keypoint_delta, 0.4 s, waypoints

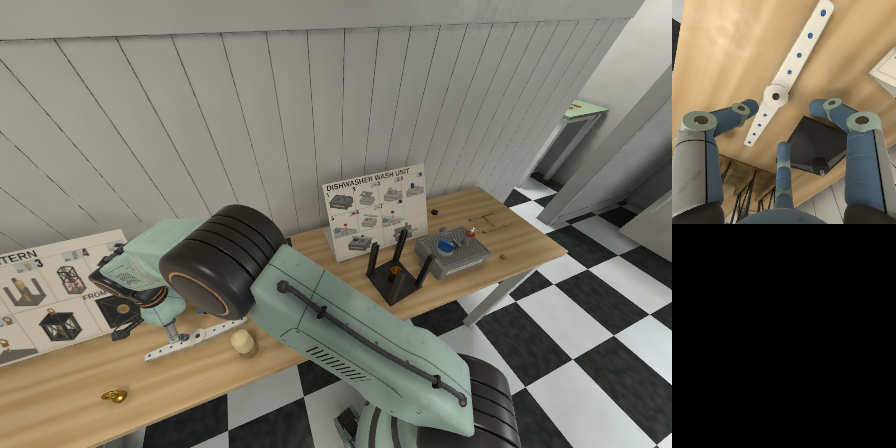R -417 631 244, -1 100 0, -40 -1 92, 65, tips 0 -41 146, 35 20 147, -35 20 147. Base. Camera 724, 0 71 70, 100 0 0

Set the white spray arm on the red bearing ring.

R499520499499500505501500496t500500500i500500500m500500500 B500500500
